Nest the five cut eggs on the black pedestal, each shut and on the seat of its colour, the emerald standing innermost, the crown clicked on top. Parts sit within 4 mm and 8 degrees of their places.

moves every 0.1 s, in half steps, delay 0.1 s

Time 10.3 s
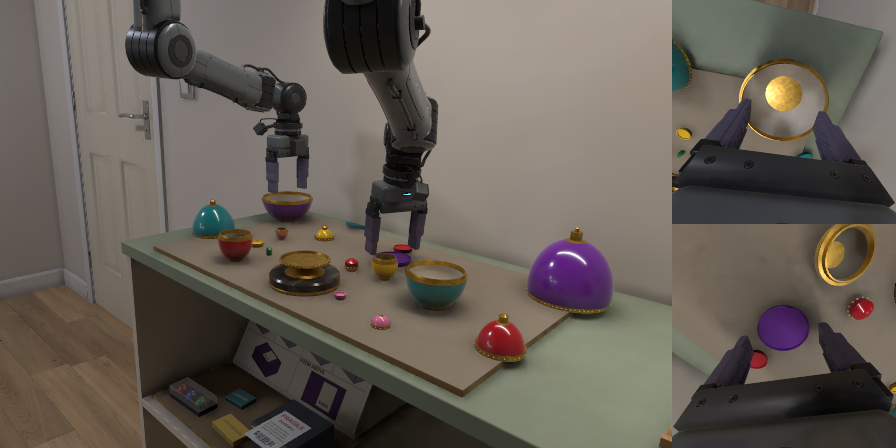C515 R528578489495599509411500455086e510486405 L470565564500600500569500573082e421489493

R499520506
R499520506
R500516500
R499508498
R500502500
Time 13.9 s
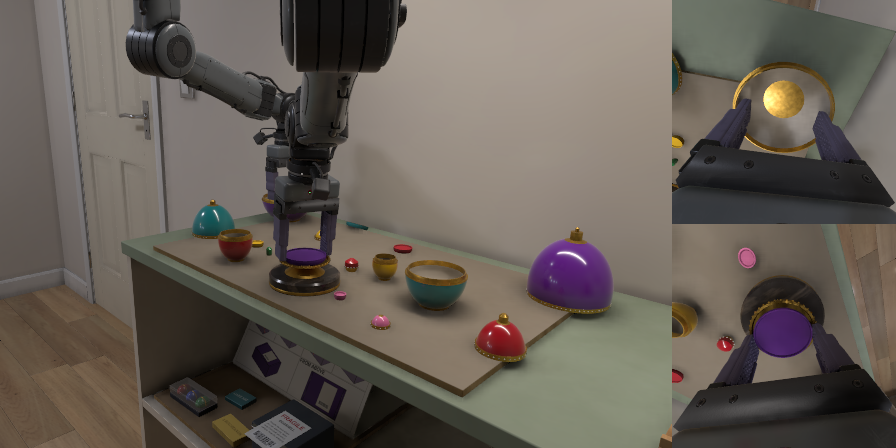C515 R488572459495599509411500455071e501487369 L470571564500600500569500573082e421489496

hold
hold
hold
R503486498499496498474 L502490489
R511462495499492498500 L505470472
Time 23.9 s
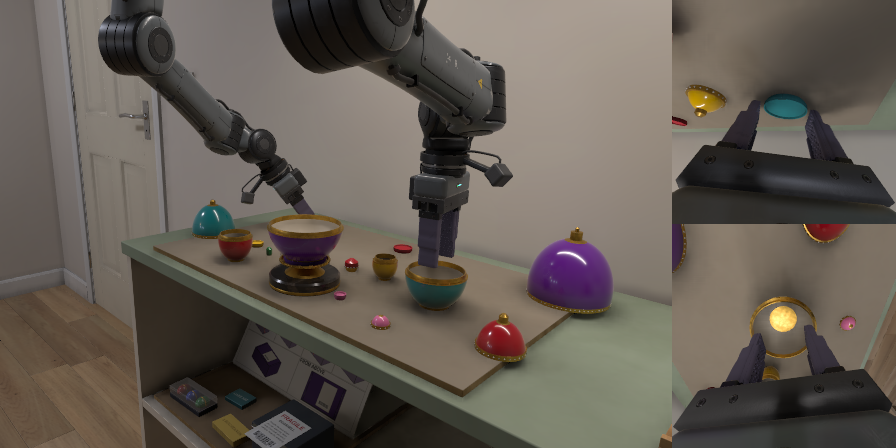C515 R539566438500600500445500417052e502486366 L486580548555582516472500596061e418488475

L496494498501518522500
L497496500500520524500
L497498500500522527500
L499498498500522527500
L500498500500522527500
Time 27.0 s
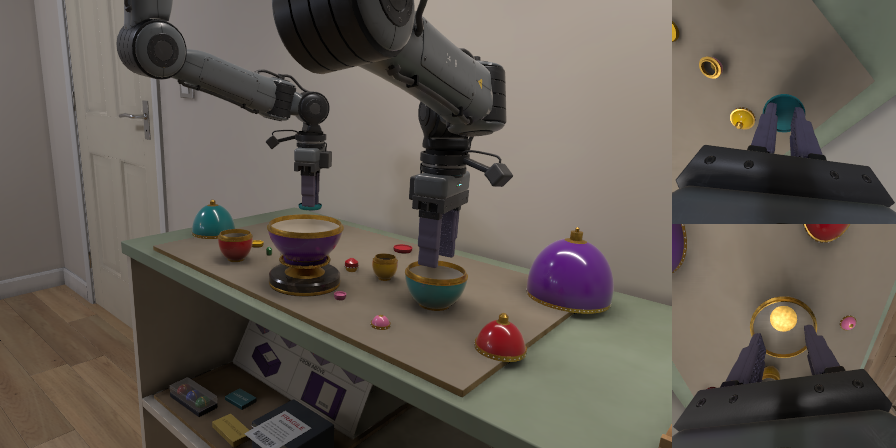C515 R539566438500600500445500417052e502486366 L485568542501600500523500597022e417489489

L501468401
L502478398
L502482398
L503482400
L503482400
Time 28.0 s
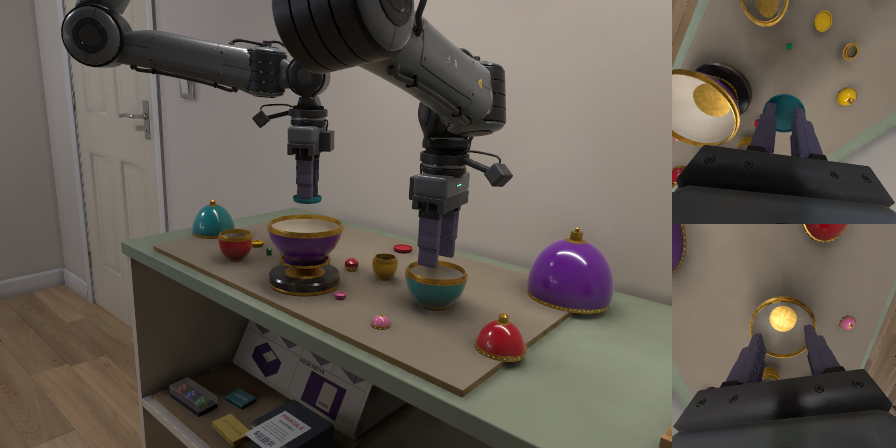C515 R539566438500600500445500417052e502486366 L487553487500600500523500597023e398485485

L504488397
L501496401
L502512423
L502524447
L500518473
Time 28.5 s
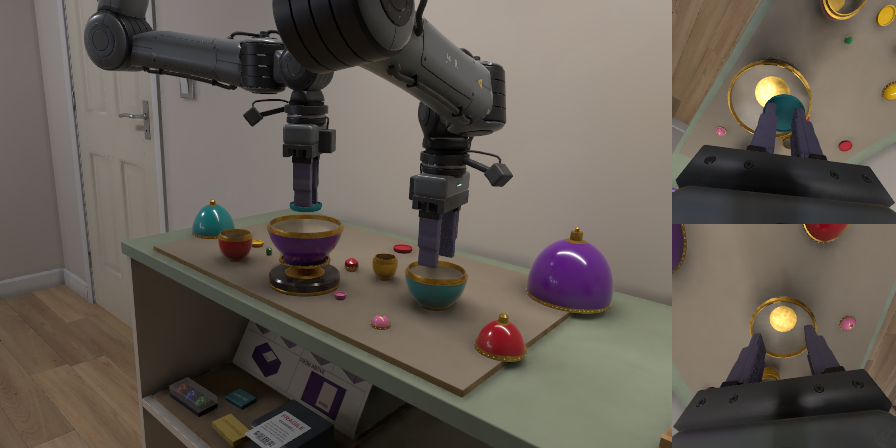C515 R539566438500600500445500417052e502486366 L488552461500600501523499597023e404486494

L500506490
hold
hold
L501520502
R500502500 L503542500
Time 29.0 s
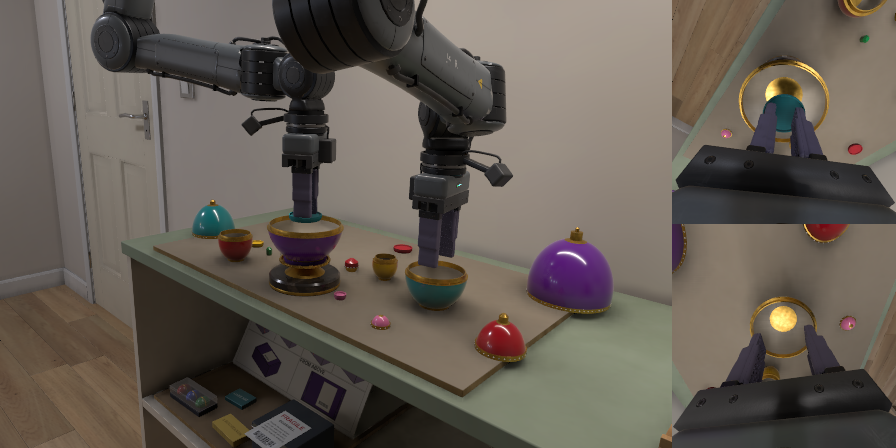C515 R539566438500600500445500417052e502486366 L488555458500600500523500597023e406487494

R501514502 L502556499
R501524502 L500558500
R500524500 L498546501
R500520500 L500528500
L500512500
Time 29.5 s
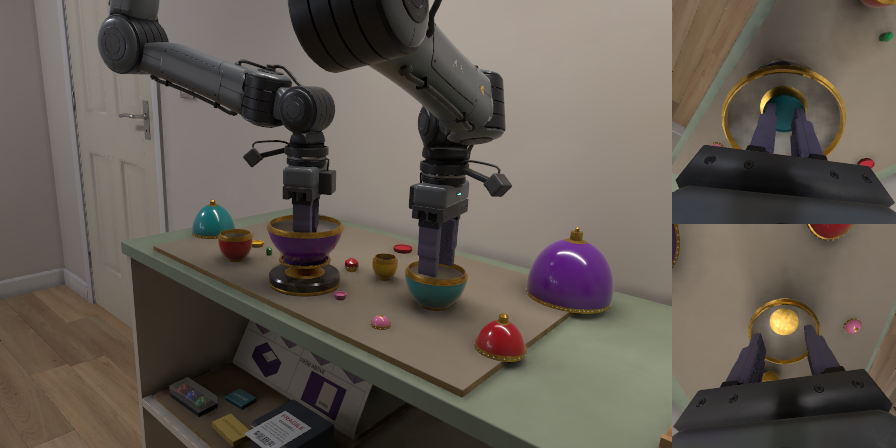C515 R540570438500600500445500417052e506486365 L488568458500600500523500597023e409488494

R500502500502498499500
hold
R500500500500500500512 L500502500500500500493
hold
R500500500 L501502502500500500493
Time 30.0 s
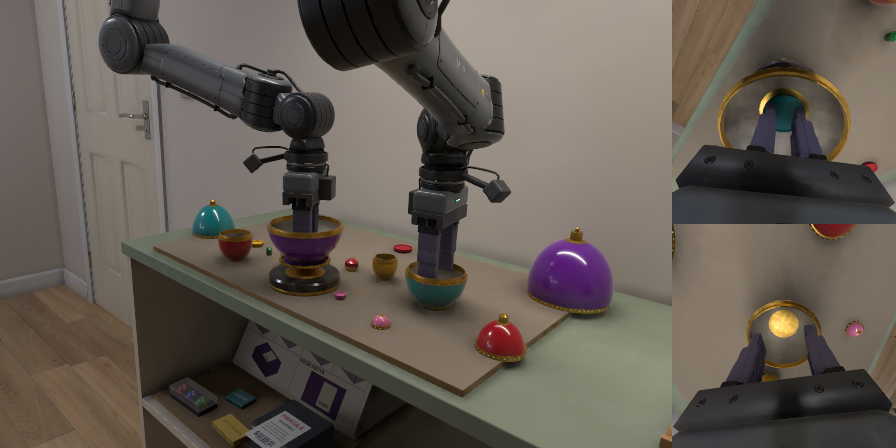C515 R540571438500600500445500416052e507486364 L488569458500600500523500597023e409488493

hold
hold
hold
L500496500
L500474500
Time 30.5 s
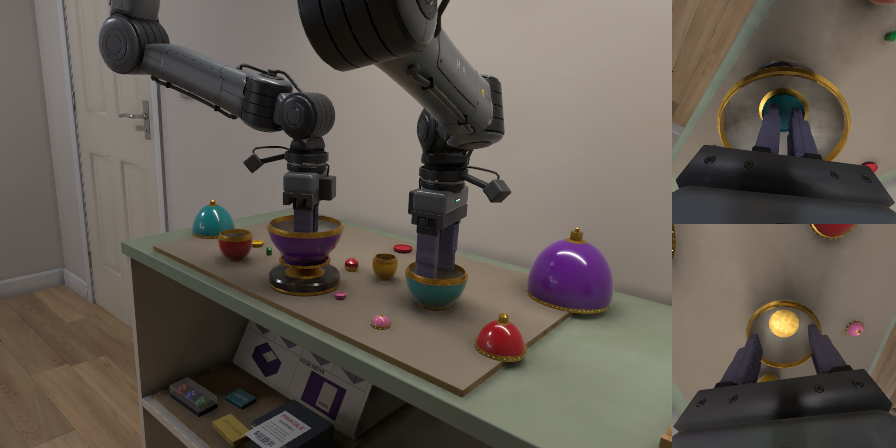C515 R540571438500600500445500416061e507486364 L489569458500600500523500597016e409488493

L500448500500500500493
L504424502500502497500
R500496500 L512414511498504494500
R497470502500496500500 L535440532496504491500
R493440505500492500500 L557476553495504486500
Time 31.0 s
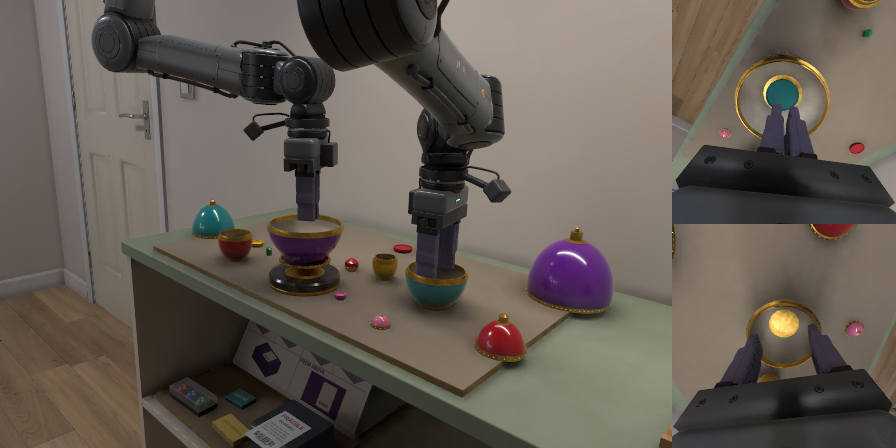C515 R540571438500600500445500416061e507486364 L490554459503600499524500597007e406487494

R482420510500490500500 L568508565496506483500
R468410513500488500500 L569528567495506486500
R447418518498486501500 L568538565495506486500
R430434525498484501500 L568542562496506483500
R414452534500484500500 L566542563496506483500
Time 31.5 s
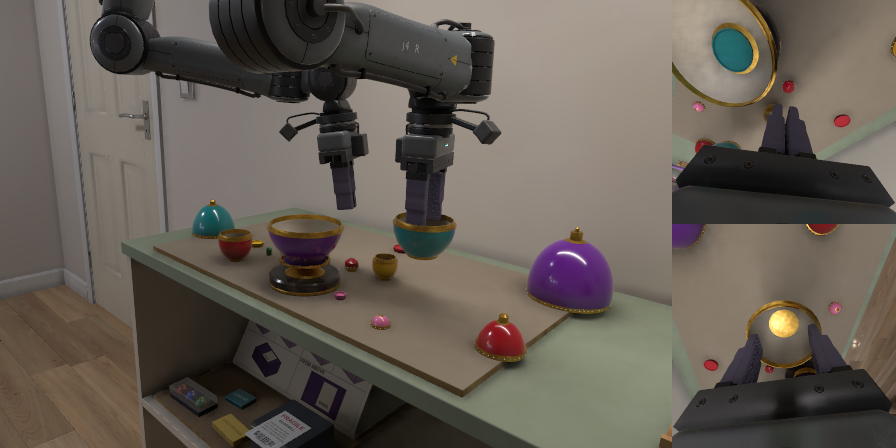C515 R530548442500600500455500411061e480487378 L509557477517598493530501595007e412488486

R406468537500486500500 L569542564496506483500
R403476536498486501500 L569540564496506483500
R401480540498486501500 L568540565494506485500
R399484541500486500500 L564542563494506485500
R406492537500486500500 L563544558497506485500
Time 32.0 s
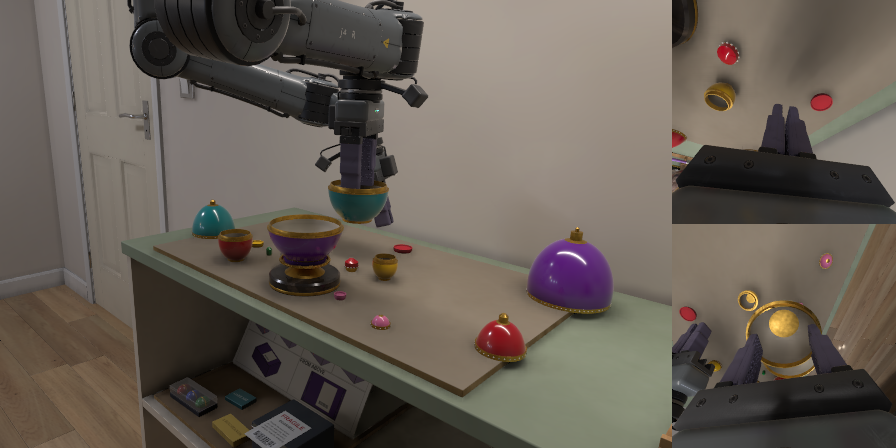C515 R504540452500600500469500405061e476486376 L528569495531594487536501593007e429489491

R423510530501488502500 L551542548498506487500
R446524524501490502500 L536536534498504490500
R472520510 L519522516
L506506505499500498500
hold
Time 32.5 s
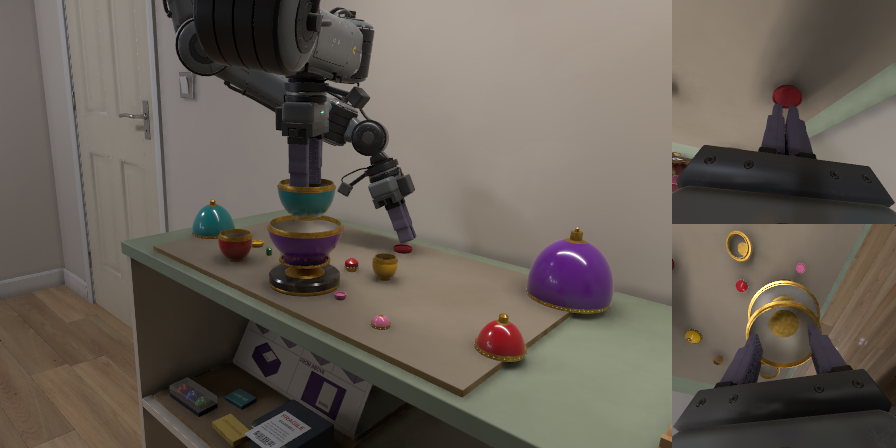C515 R488543458501600500477500403061e483487377 L538578505539591484540500592007e440487497

hold
hold
R500520500
R498540501
R501550502
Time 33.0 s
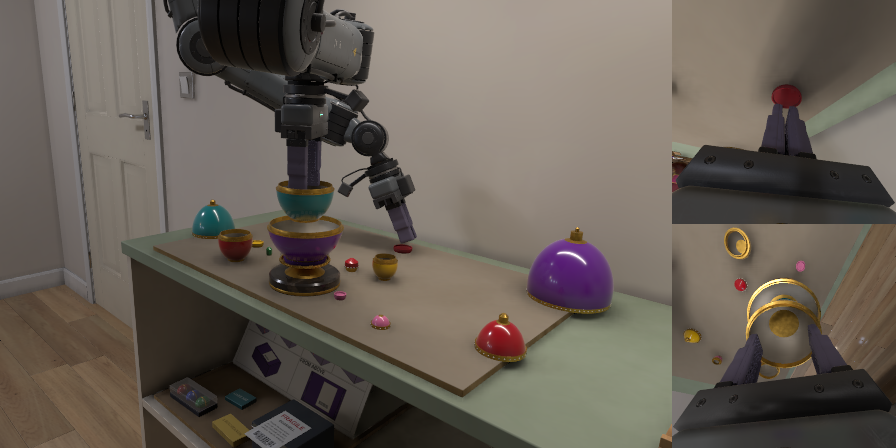C515 R488545458500600500477500403061e486488377 L538578504539591483539500592007e440487497

R500552500 L500502500
R502542499 L498514501
R502526499 L498522501
R497512500 L500514500
hold
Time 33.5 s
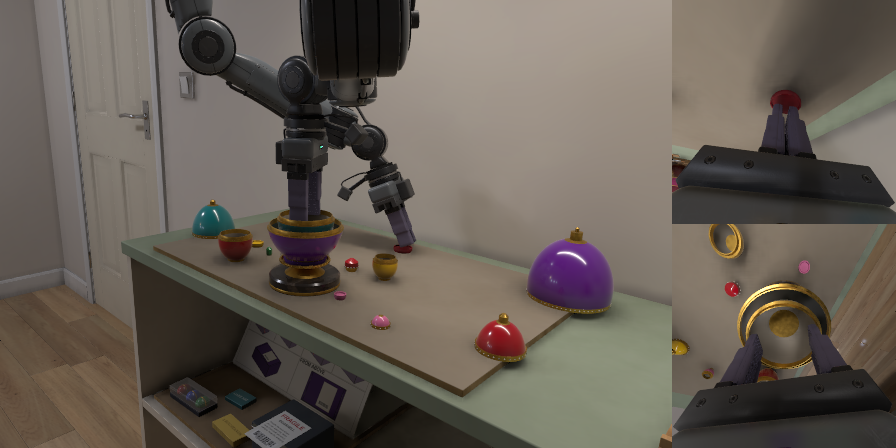C515 R488557458500600500477500403061e506488378 L538581505539591483539500592007e441487498

L499502498
R500500500498498501492 L497502500500500500510
hold
R500502500500500500500
hold
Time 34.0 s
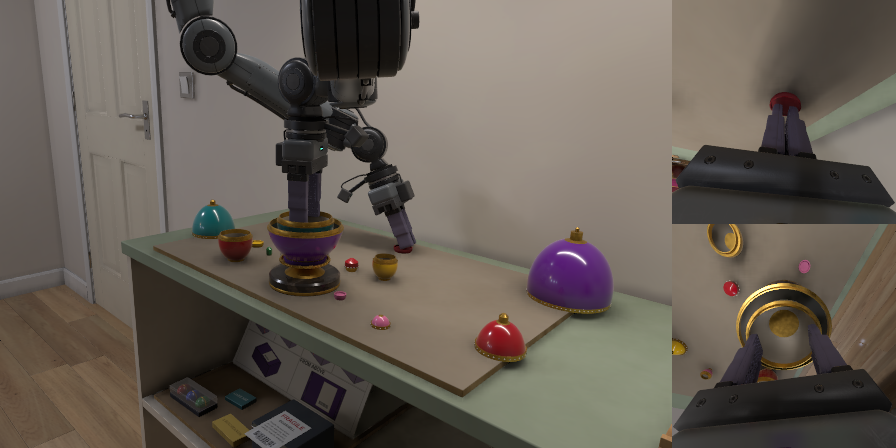C515 R488556458500600500477500403061e505488378 L538581505539591483539500592007e441487498

hold
hold
R500494500
R500476500
R509460499500500500488
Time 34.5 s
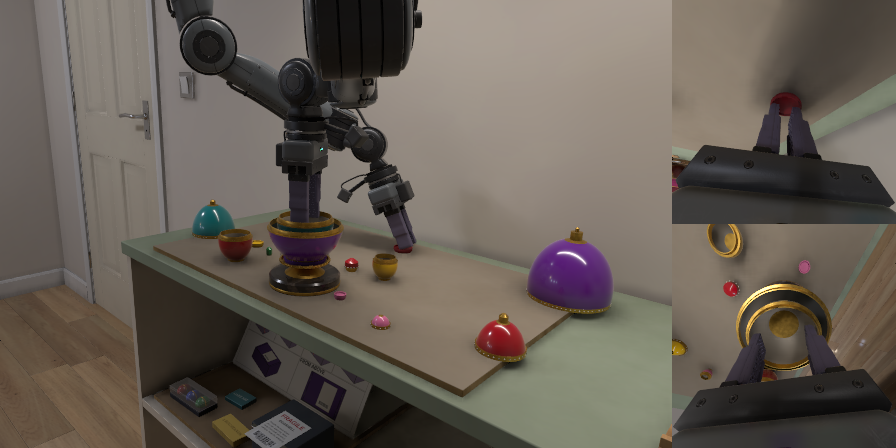C515 R489556458500600500477500403053e502489378 L538581505539591483539500592015e441487498

R540466494
R572484491 L499498498
R588506490 L495476493
R588522490 L488450486e461510479
R588530490 L469436470e439512465
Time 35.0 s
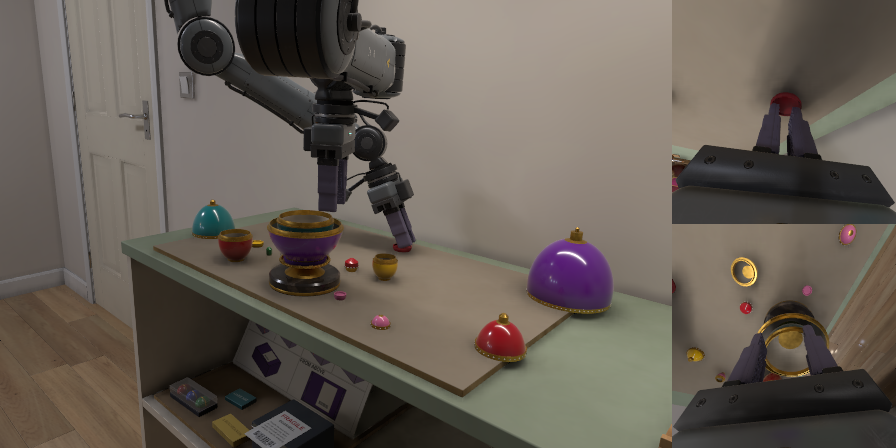C515 R502551456500600500477500403042e492488377 L537579504539591483539500592015e439487497

R587532488e562498491 L454436452
R584534487e565494488 L441444441
R579538491e569492491 L435450436
R564538494e566490493 L434454434
R544532493 L436456433
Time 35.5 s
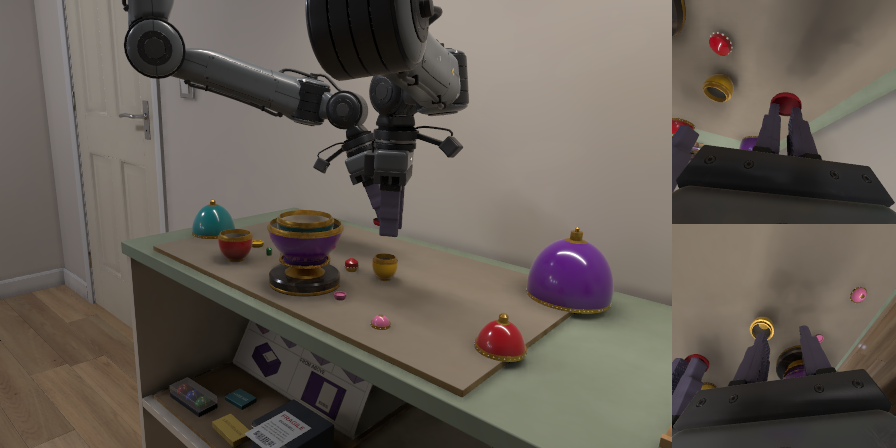C515 R525560454500600500477500403041e509488376 L524562491539591483539500592015e419489486

R522518497 L433456432
R506506498 L433456432
L433458432
L434460434
L433468432
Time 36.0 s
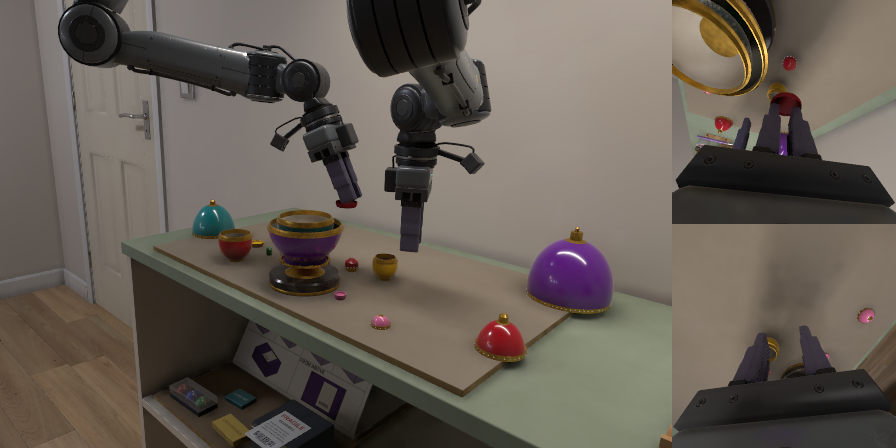C515 R532565453500600500477500403041e516486375 L504549470539591483539500592015e392483482

L434480434
L450510450
L470532467
L487526485
hold
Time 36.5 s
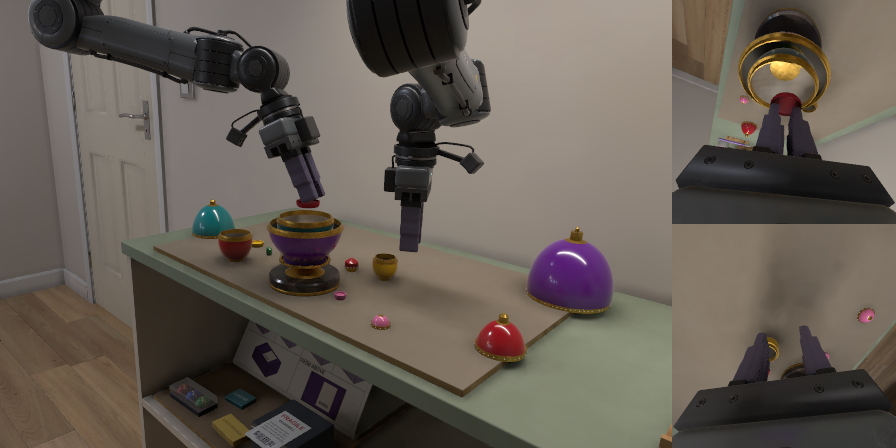C515 R531565453500600500477500403041e516486375 L491549457539591483539500592015e384479487

L500502500
hold
hold
L500520500
L500542500
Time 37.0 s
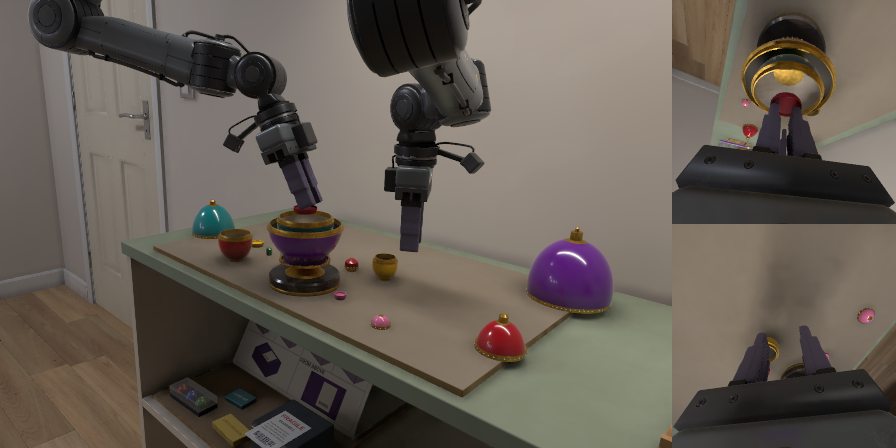C515 R531565453500600500477500403041e516486375 L491550457539591483539500592015e384479487

L500554500
L501556502
L501544502
L500528500
L499514498
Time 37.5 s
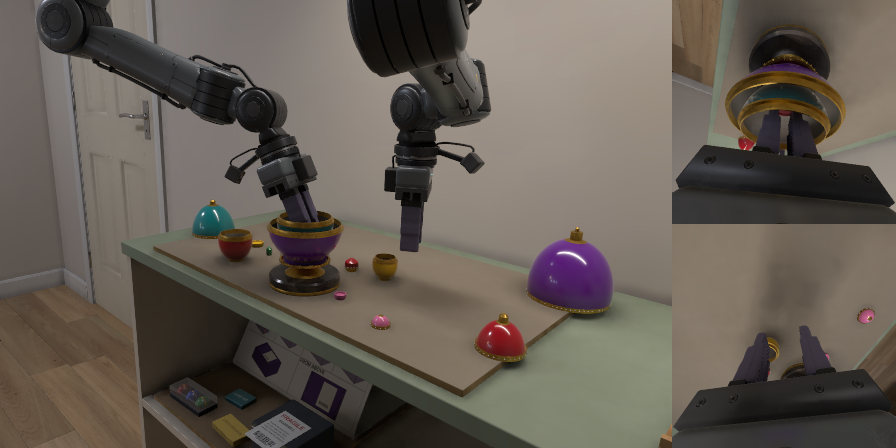C515 R532565453500600500477500403041e516486375 L491564457539591483539500592015e388481486

L500504500
hold
L500502500500500500494
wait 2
L500502500500500500504
hold
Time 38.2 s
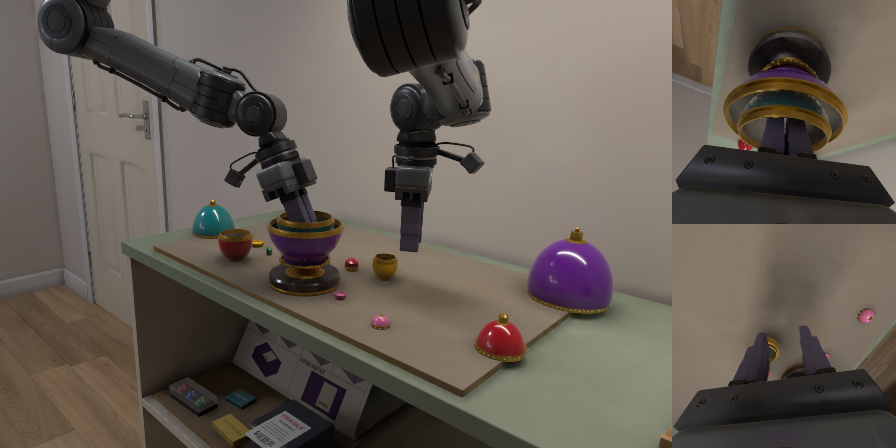C515 R532565453500600500477500403041e516486375 L491565457539591483539500592008e388481486

hold
L500496500
L500474500
L500448500500502500500
L497434502502506503500e482490503
L490432507505512504510e484492509
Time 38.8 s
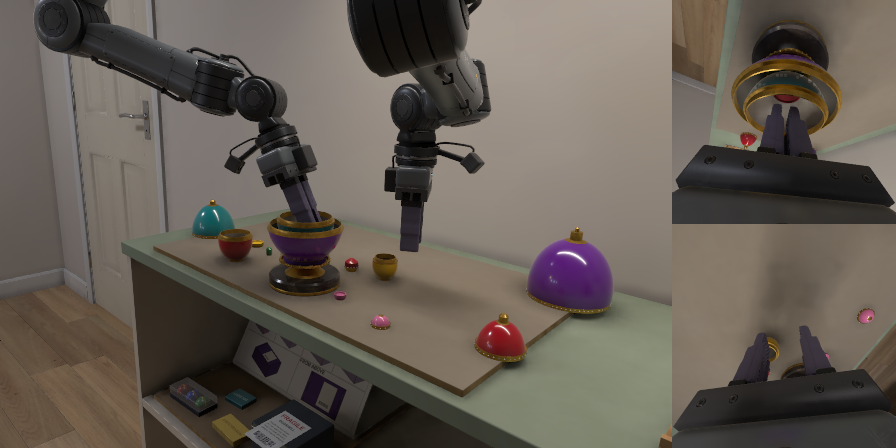C515 R531565453500600500477500403041e516486375 L491557457538591483540500591009e386480487

L475454517509520506500e482490520
L459480532511528509500e480488524
L450500537511530512500
L449514538512530511500
L450524537512530511500
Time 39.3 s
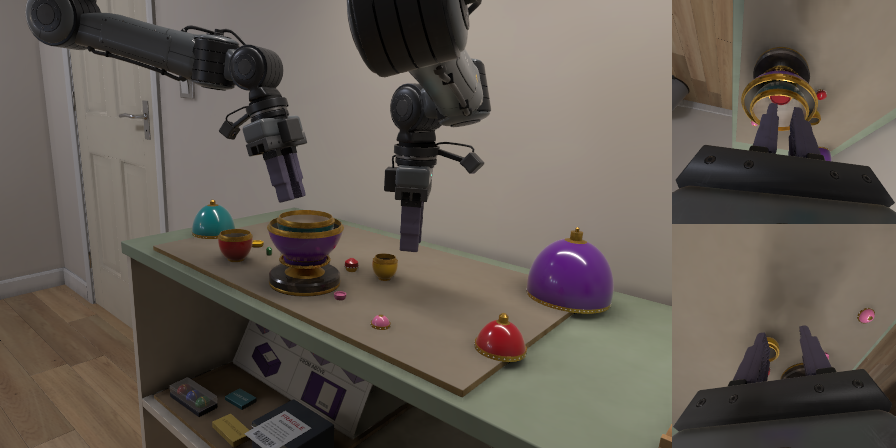C515 R532565453500600500477500403041e516486375 L480550465526595485563496578019e380477493

L450526540512530511500
L452526539511530512500
L452528539511530512500
L452528536512530511500
L453528538512530511500
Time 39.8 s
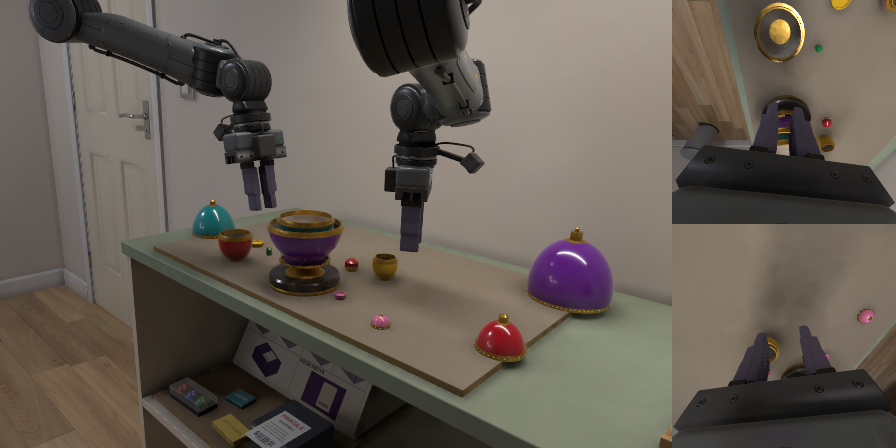C515 R532565453500600500477500403041e516486375 L467557474513599489581496558019e378475498

L453530538512530511500
L455530534511530509500
L460534533511528509500
L470532526510526510500
L483520514505516507500
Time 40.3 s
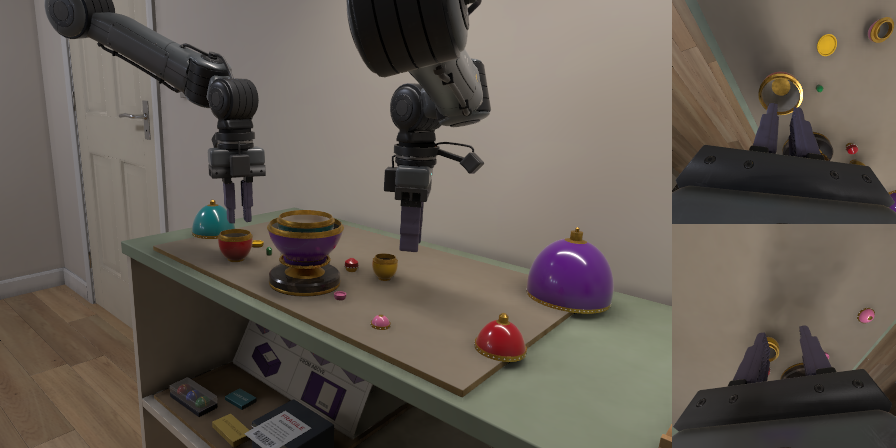C515 R531565453500600500477500403041e516486375 L455565484502600499594499533019e378471511

L495506503501504502500
hold
L500500500
L500502500
L498514501
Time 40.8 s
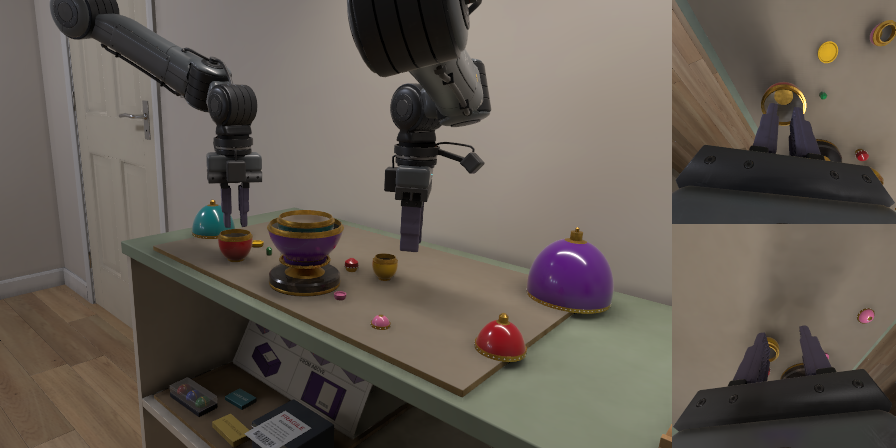C515 R532565453500600500477500403041e516486375 L454567485500600500596500529019e380471513

L498526501
L500526500
L499518498500500500511
L500510500
hold
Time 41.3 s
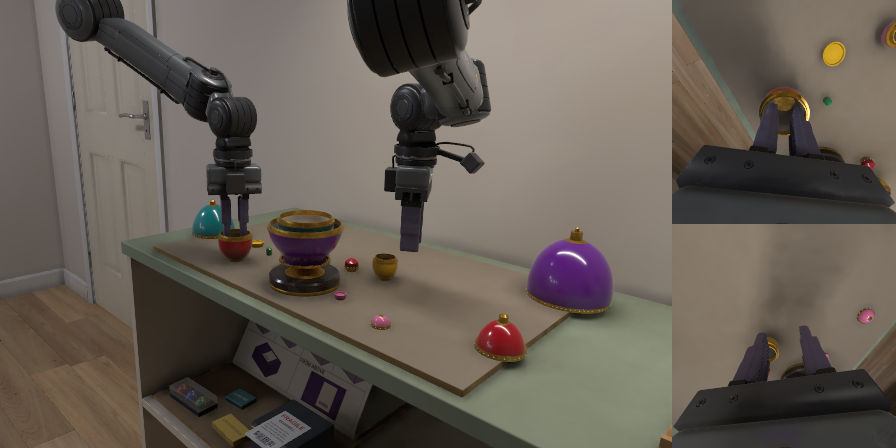C515 R532565453500600500477500403041e516486375 L453572485500600500596500529019e382472514

hold
hold
hold
L500496500
L500476500500504500500
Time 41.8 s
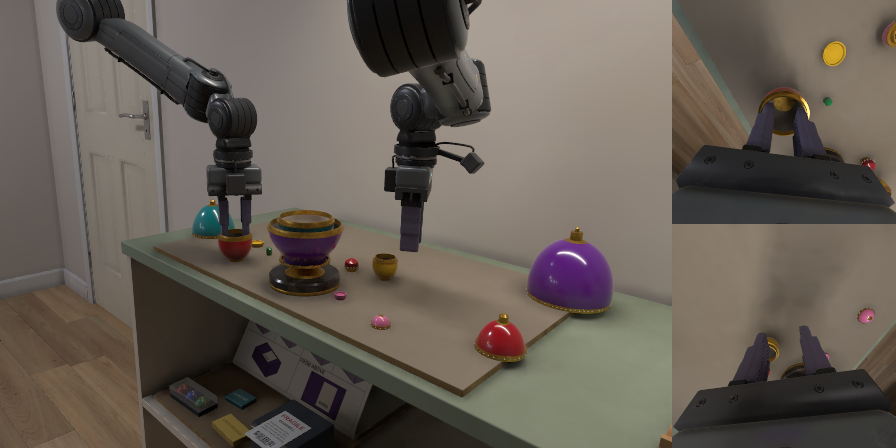C515 R532565453500600500477500403041e516486375 L454572485500600500596500529028e382472514

L503450498500508500500
L510428493500510500500
L517416483500514500500
L532418473500514500500
L544426465500514500500
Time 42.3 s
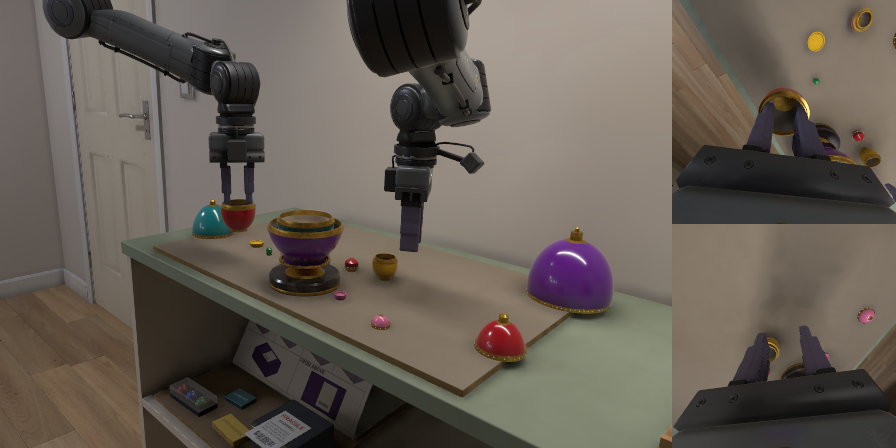C515 R531565453500600500477500403041e516486375 L457555483500600500598500520028e378471510

L555438456500516500500
L563450451501516502500
L570462446501514502500
L572470442500514500500
L572476442500514500500
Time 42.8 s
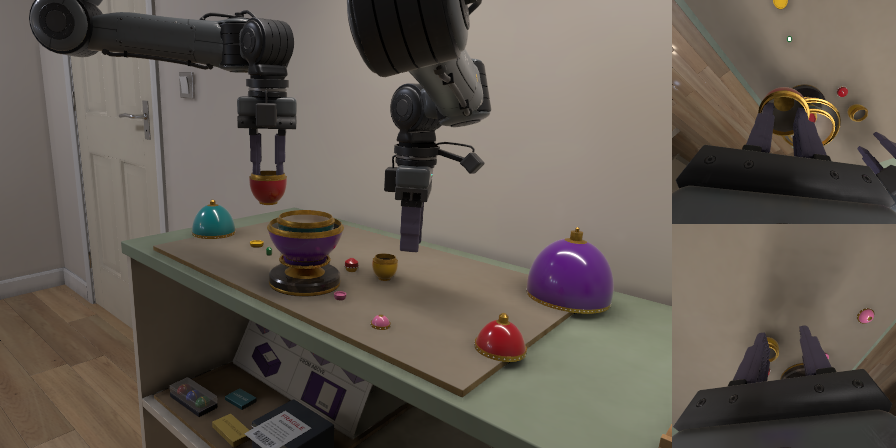C515 R532565453500600500477500403041e516486375 L473541470500600500600500506028e387481482

L570482443500514500500
L557500455500512500500
L535518470500510500500
L517516486
hold
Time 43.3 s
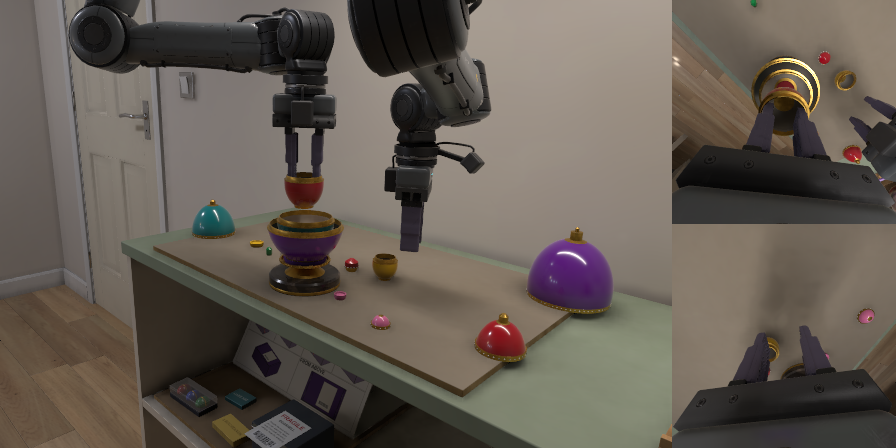C515 R532565453500600500477500403041e516486375 L488540458500600501600500494028e406487478

hold
hold
L500520500
L499542498
L500554500
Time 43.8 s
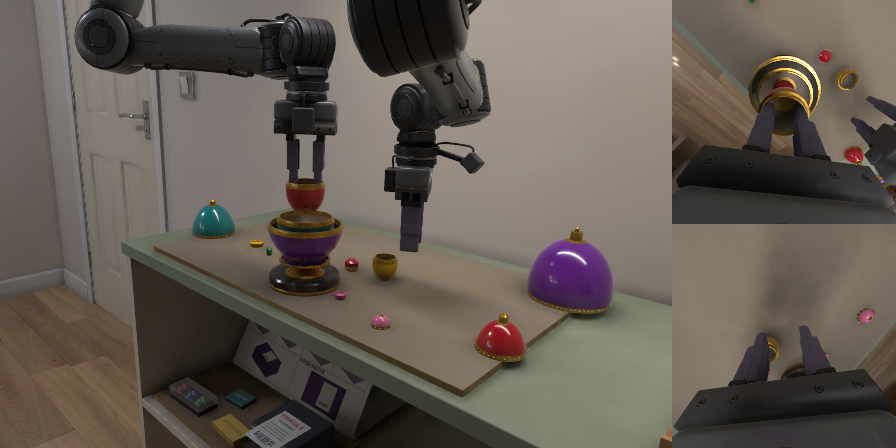C515 R531565453500600500477500403041e516486375 L488545457500600500600500495028e407487483

L500556500
L500544500
L500526500
L500512500
L500504500
